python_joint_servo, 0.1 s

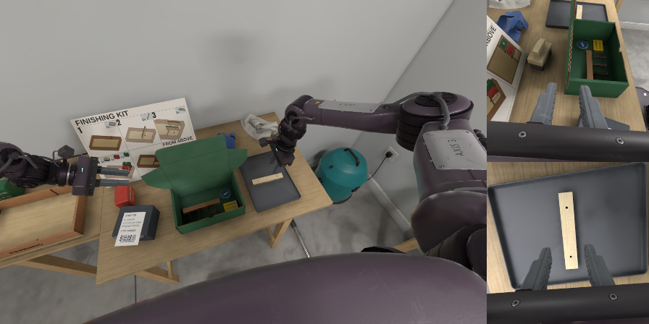R joints 79 43 -108 74 -57 8 31, 532 -248 906, 0 19 -98, 100 2 0, 40. L joints 65 58 -79 65 -63 47 14, 538 272 1020, 6 -82 -57, -100 -7 0, 28. Torso joints 865. Camera 128 -18 1566, 56 -14 -81, -25 -97 0
right.servo_j([1.380, 0.749, -1.883, 1.296, -1.002, 0.144, 0.548])
right.gripper.move(0.040)
left.servo_j([1.133, 1.005, -1.386, 1.137, -1.100, 0.814, 0.237])
left.gripper.move(0.028)
torso.move(0.865)

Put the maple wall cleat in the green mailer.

right.servo_j([1.324, 0.719, -1.889, 1.209, -0.951, 0.178, 0.498])
